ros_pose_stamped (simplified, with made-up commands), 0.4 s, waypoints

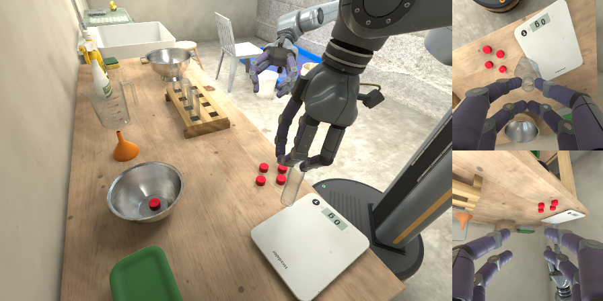R 555 188 175, 4 88 -47, -100 5 0, 57, tips 22 -39 176, 22 38 175, -22 38 176, -22 -38 176. L 438 509 194, 16 6 -98, -38 92 0, 18, tips 22 19 176, 22 -18 176, -22 -9 173, -22 8 173. Camera 454 852 490, 25 -70 -67, -94 -35 2
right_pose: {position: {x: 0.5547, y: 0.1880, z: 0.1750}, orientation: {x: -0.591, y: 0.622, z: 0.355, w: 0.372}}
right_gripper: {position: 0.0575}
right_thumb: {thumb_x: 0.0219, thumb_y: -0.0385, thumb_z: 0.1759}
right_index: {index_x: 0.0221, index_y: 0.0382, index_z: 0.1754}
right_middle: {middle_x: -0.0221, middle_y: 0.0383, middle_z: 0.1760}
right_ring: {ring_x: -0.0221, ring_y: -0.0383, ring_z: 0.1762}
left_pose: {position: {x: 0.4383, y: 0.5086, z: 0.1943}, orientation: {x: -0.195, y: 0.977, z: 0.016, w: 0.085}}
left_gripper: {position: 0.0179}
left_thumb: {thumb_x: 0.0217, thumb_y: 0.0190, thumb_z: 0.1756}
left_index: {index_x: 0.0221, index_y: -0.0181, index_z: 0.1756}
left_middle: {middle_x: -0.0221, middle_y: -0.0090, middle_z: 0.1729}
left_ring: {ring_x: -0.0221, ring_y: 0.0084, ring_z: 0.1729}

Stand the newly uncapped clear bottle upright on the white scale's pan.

right_pose: {position: {x: 0.5557, y: 0.1884, z: 0.1744}, orientation: {x: -0.591, y: 0.621, z: 0.356, w: 0.372}}
right_gripper: {position: 0.0580}
right_thumb: {thumb_x: 0.0219, thumb_y: -0.0385, thumb_z: 0.1755}
right_index: {index_x: 0.0221, index_y: 0.0377, index_z: 0.1754}
right_middle: {middle_x: -0.0221, middle_y: 0.0377, middle_z: 0.1756}
right_ring: {ring_x: -0.0221, ring_y: -0.0386, ring_z: 0.1762}
left_pose: {position: {x: 0.3887, y: 0.5760, z: 0.1769}, orientation: {x: -0.201, y: 0.976, z: 0.018, w: 0.085}}
left_gripper: {position: 0.0023}
left_thumb: {thumb_x: 0.0217, thumb_y: 0.0112, thumb_z: 0.1725}
left_index: {index_x: 0.0221, index_y: -0.0071, index_z: 0.1715}
left_middle: {middle_x: -0.0221, middle_y: -0.0077, middle_z: 0.1725}
left_ring: {ring_x: -0.0221, ring_y: 0.0070, ring_z: 0.1726}
